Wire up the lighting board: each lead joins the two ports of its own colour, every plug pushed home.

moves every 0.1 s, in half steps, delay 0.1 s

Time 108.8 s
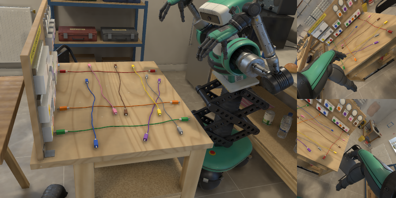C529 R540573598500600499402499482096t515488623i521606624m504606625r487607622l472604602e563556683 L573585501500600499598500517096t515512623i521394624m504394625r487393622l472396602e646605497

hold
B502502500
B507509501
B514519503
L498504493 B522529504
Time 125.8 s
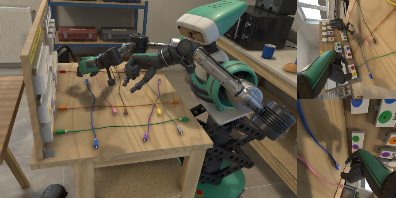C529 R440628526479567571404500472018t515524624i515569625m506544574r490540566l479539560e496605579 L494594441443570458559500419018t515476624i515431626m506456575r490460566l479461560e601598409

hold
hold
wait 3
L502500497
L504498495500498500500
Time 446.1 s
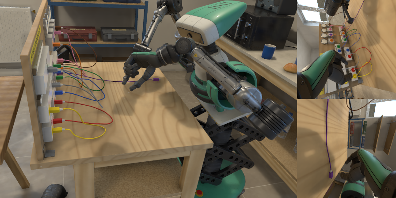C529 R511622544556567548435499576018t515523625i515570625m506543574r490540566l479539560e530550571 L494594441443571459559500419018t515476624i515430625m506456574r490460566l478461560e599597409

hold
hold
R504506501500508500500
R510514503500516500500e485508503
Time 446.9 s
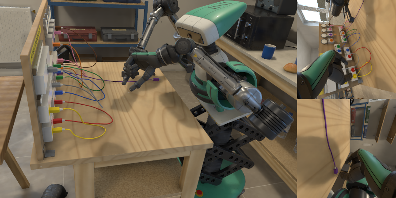C529 R515627545566567534454500589018t515523625i515570625m506543574r490540566l479539560e526552573 L494594441443571459559500419018t515476624i515430625m506456574r490460566l478461560e599597409

R530512510500538500500e467518546
R519504507500526500500e473518538
R510502503501514498500e483512522
hold
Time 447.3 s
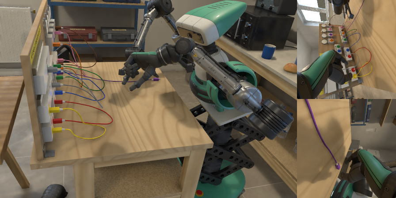C529 R521629546572567517477500597018t515523625i515570625m506543574r490540566l479539560e519557582 L494594441443571459559500419018t515476624i515430625m506456574r490460566l478461560e599597409

hold
hold
hold
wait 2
R499518502499500502500t500504500i500497500e487514507
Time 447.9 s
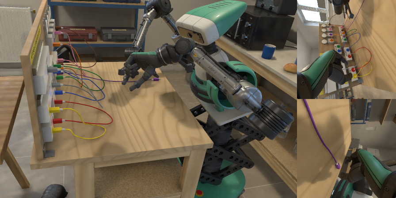C529 R521629546573566517477500597018t515523625i515570625m506543574r490540566l479539560e519557582 L493594441443571459559500419018t515476624i515430625m506456574r490460566l478461560e599597409

R498536503t500506500i500495500e470530512
R496538505t500506500i500495500e467534513
R497524500t500506500i500495500e478524508
R500514500t500505500i501495500e484518508
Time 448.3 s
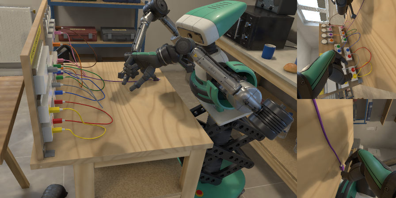C529 R520634547572567517477500597012t515528625i515566626m506543574r490540566l479539560e514561584 L493594441443571459559500419018t515476624i515430625m506456574r490460566l478461560e599597409

Rt500505500i501495500e488514509
Rt500506500i501494500
Rt500506500i500495500
Rt500506500i500494500
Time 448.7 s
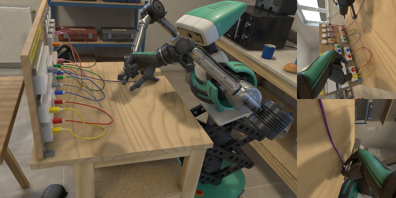C529 R520636547572567517477500597003t515534625i516561626m506543574r490540566l479539560e512564585 L494594441443571459559500419018t515476624i515430625m506456574r490460566l478461560e599598409

Rt500505498i500495498
Rt501511496i502489496m500500498r500500498l500501498
Rm500500497r500500497l501500497
Rt501509497i501491497
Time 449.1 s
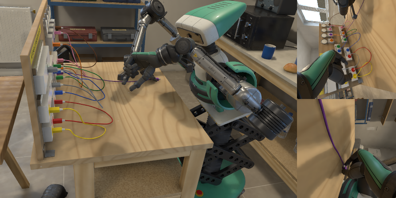C529 R520636547572567517477500597000t515536625i516559626m506543573r490540565l479539559e512564585 L494594441443571459559500419018t515476624i515430625m506456574r490460566l478461560e599598409

Rt501508497m500500497r500500497l501500497
Rm500500497r500500497
R500494500500498500500m500500497l500500498
R501482498500494500500i501492497m500500497r500500497l500500498e510486497
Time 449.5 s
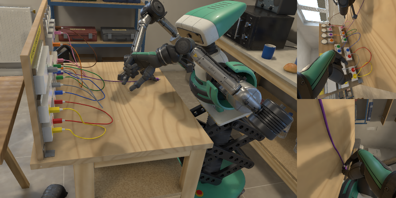C529 R520636547572567517477500597001t515536624i516559626m507544569r491540561l479539555e512564585 L494594441443571459559500419018t515476624i515430625m506456574r490460566l478461560e599598409

R495472494498484499500e527470478
R483472487497472498500m500500497r500500497l500501498e543458455
R465482480497460498500e540470442
R448492472494452498500m500500497r499501498e523490444
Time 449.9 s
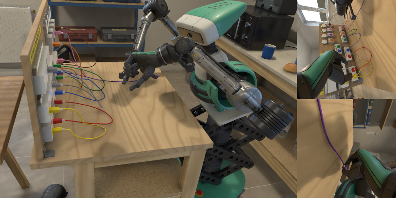C529 R519632546571567523467501595001t515536624i516559625m507544567r491540559l479540553e516559580 L494594441443571459559500419018t515476624i515430625m506456574r490460566l478461560e599597409

R436502471494444498500t501510497i502490497m500501498l500501499e505508454
R430504469494440498500t501512496i502488496m500501498l500501499e496514466
R431500472496440499500t501514496i502487496r500501499l500501499e488518483
R436494475494440501500t502516495i502485495l500501499e484516498
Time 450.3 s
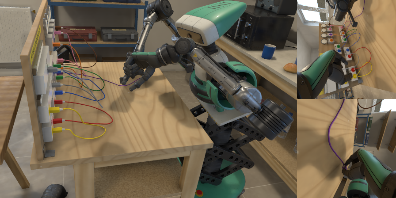C529 R505631540557566548432506573001t515536624i516559625m507545564r490541557l478541552e518560570 L493594441443571459559500419018t515476624i515430625m506456574r490460566l478461560e599597409

R437486479493440502500t502517494i503484494m500500499r500502499
R439476484495440504500t502518493i503482493
R443466489496440505500
R446460491496438505500e501488538
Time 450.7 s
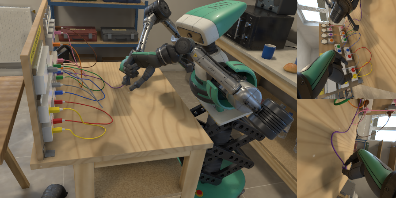C529 R493629537537568563411507545000t515537624i516559626m507545563r490542556l478542551e517560571 L493594441443571459559500419018t515476624i515430625m506456574r490460566l478461560e599597409

R446454494496438505500e496492550
R447450497498440506500e499492557
R448446498501440506500e495496565
R450444499501440506500e496498570
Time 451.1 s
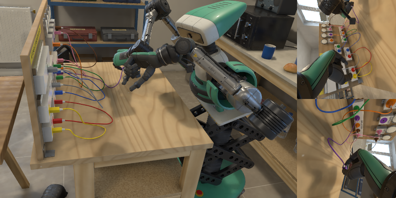C529 R479619536502570572400504499000t515537624i516559625m507545563r490543556l478542551e517558583 L493594441443571459559500419018t515476624i515430625m506456574r490460566l478461560e599598409

R452444500501440506500e494504579
R450446502501440506500e488518584
R450446502502440504500e480536588
R448450502500440503500e478548587
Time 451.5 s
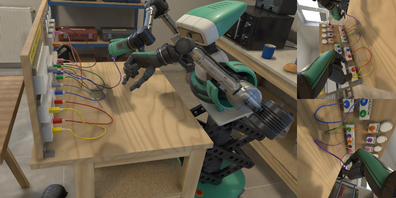C529 R469609535474569568407501463000t515537624i516559625m507545563r490543556l478542551e516559595 L494594441443571459559500419018t515476624i515430625m506456574r490460566l478461560e599597409

R448452502500440503500e478558584
R446454501500440503500e483560578
R444458500500440503500
R440462499502440501500
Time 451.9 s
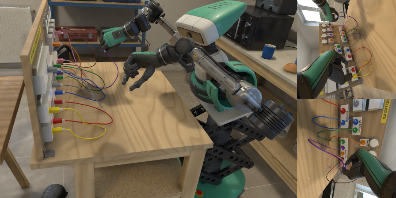C529 R456598535445568549434500425000t515537624i516559625m507545563r490543556l478542551e511572615 L494594441443571459559500419018t515476624i515430625m506456574r490460566l478461560e599597409

R438466498500440500500
R440468496500440500500
R440470496500440500500
R437470497499440502500
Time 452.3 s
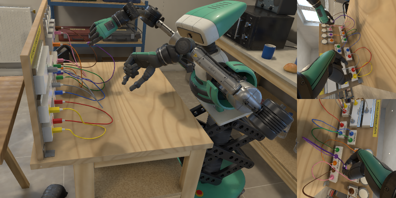C529 R445591534431567527464500407000t515537624i516559625m507545563r490543556l478542551e511578621 L494594441443571459559500419018t515476624i515430625m506456574r490460566l478461560e599597409

R435472495497440500500t503517494e484526495
R432474496497444500500e477522477
R433480491499450502500e472518461
R435494490500460503500
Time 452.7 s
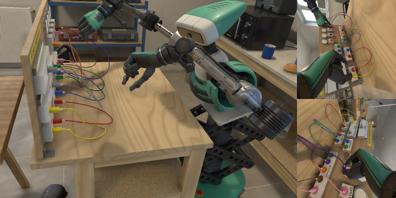C529 R432585532426567497504499400000t515537624i516559625m507545563r490543556l478542551e508583620 L494594441443571459559500419018t515476624i515430625m506456574r490460566l478461560e599597409

R445500490500472503500
R459504491502484501500
R476502494t502514495i502485494
R491500495500498500500t502509497i502490496
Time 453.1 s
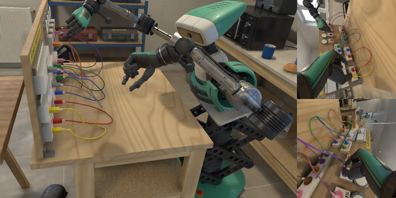C529 R420585529428567481526500403000t515537624i516559625m507545563r490543556l478542551e502586609 L493594441443571459559500419018t515476624i515430625m506456574r490460566l478461560e599597409

Rt501507498i501492497
hold
R502500501t501508498i501492498
hold
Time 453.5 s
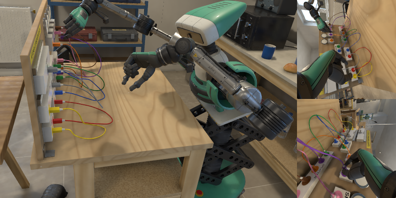C529 R419585528428567480526499403002t515535624i516559625m507545563r490543556l478542551e502587609 L494594441443571459559500419018t515476624i515430625m506456574r490460566l478461560e599597409

hold
hold
hold
R496500499
R490502497501498498500
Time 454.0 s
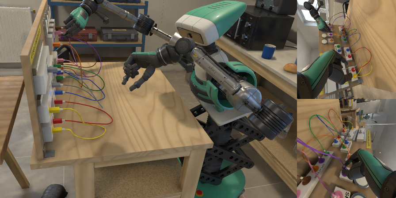C529 R419585529428567480526499403002t515536625i516559626m507545563r490543556l478542551e502587609 L494594441443571459559500419018t515476624i515430625m506456574r490460566l478461560e599597409

R488502496
R488502496
hold
hold
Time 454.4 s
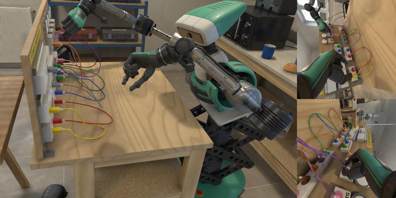C529 R417586528429568480527500404002t515536625i516559626m507545563r490543556l478542551e501587606 L493594441443571459559500419018t515476624i515430625m506456574r490460566l478461560e599597409

R500498500500500500500
hold
hold
R502500501
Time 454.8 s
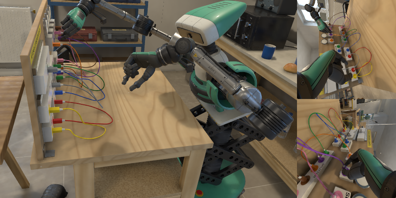C529 R417586528429568480527500404002t515536625i516559626m507545563r490543556l478542551e501587606 L494594441443571459559500419018t515476624i515430625m506456574r490460566l478461560e599597409

hold
hold
hold
R496498499
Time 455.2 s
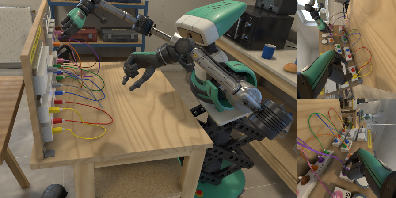C529 R417586528429568480527500404002t515536625i516559626m507545563r490543556l478542551e501587606 L494594441443571459559500419018t515476624i515430625m506456574r490460566l478461560e599597409

R491498498
R488498496
R488498496
R488500496
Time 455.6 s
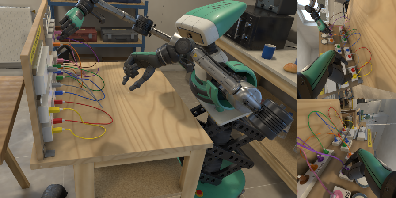C529 R415586527429568480527500404002t515536625i516559626m507545563r490543556l478542551e501587604 L494594441443571459559500419018t515476624i515430625m506456574r490460566l478461560e599597409

R488502499
R490502500t501509497i502491497
Rt500511496i502489496
Rt500513496i502487496
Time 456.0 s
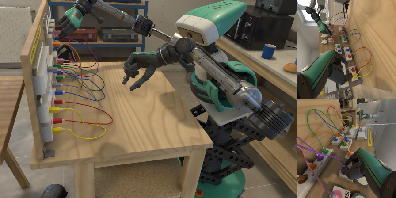C529 R414586527429568480527500404001t516536624i516559625m507545563r490543556l478542551e500587601 L494594441443571459559500419018t515476624i515430625m506456574r490460566l478461560e599597409

Rt500514495i502486495
Rt500516495i502484494
R496502502t501518494i503482493
hold
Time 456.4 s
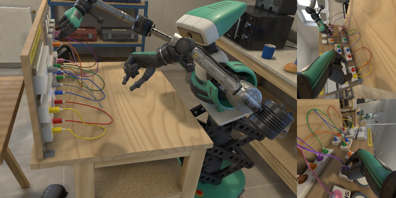C529 R414586527429568480527500404001t516536624i516558625m507545563r490543556l478542551e500587601 L494594441443571459559500419018t515476624i515430625m506456574r490460566l478461560e599597409

hold
hold
hold
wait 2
R492502501t501521492i503479491
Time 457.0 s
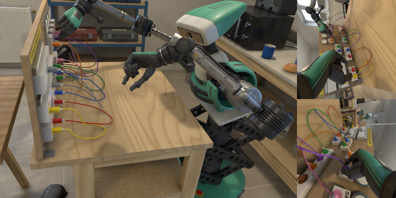C529 R413586527429568480527500404000t516536624i517559625m507545563r490543556l478542551e500587601 L494594441443571459559500419018t515476624i515430625m506456574r490460566l478461560e599597409

R487504500t503531485i505469483m500500501
R484506501t503534483i504466481
R483508499
R479508501t505534483m500500499
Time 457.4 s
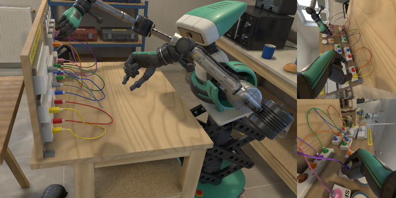C529 R413586527429568480527500404000t515537624i518558625m507545563r490543556l478542551e500587600 L494594441443571459559500419018t515476624i515430625m506456574r490460566l478461560e599597409

R476508502
R479508504
hold
hold
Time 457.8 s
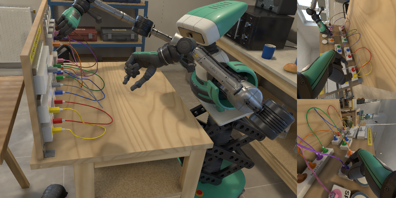C529 R412586527430568479528500404000t516538624i517559625m507545562r490543556l478542551e500587598 L494594441442571459559500419018t515476624i515430625m506456574r490460566l478461560e599597409

hold
hold
hold
R492504504t503528487i504472486
R500500503t501511496i501489496
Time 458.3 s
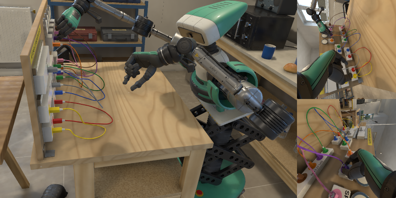C529 R412586527430568479528500404000t516538624i517559625m507545562r490543556l478542551e500587598 L494594441442571459559500419018t515476624i515430625m506456574r490460566l478461560e599597409

R502498501t500499500i500501500
hold
R508494503t500498500i500501500
R519488505t500498500i500501500
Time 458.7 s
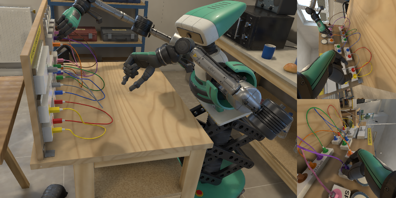C529 R412586527429568480527500404002t516536624i517562626m507545562r490543556l478542551e500587600 L493594441443571459559500419018t515476624i515430625m506456574r490460566l478461560e599597409

R537476511t500494500i500504500m500500501r500500501l500500501e512490537
R552468515t500489500i499510499m500499506r500499502l501498503e519486550
R568468520i499508499r500498506l501497504e522484560
R580476521t499493500i498504500m500500506r500499504l500499504
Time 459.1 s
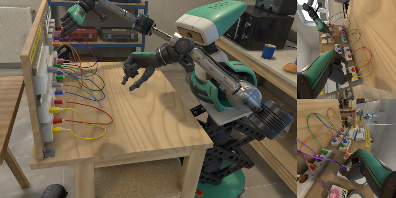C529 R420581529429567480527500404013t516528624i517568625m507544566r490542558l478541553e503584610 L493594441443571459559500419018t515476624i515430625m506456574r490460566l478461560e599597409

R587484524m499500506l500499502
R594484525m499500506r500500502l500500502
R600486527m500500502e537502569
R600488527m500500502r500500502l500500503e539500563
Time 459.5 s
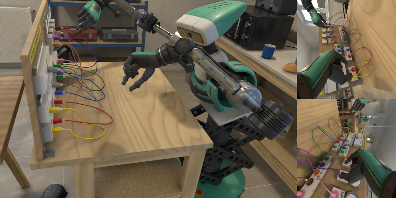C529 R438578534429567480526500404018t515524624i515570626m506543573r490541562l478539556e510585624 L493594441443571459559500419018t515476624i515430625m506456574r490460566l478461560e599597409

R597488525r500500502e537500554
R588490523r500500502e533504546
R569492518r500500502l501500501e529500535
R547494514e517502521
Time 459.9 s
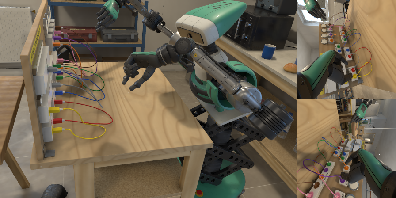C529 R456576539428567480526500404018t515524624i515570626m506543574r490541564l478539559e517585634 L494594441443571459559500419018t515476624i515430625m506456574r490460566l478461560e599597409

R524496506r500499501e507500508
Rr500499501
hold
hold
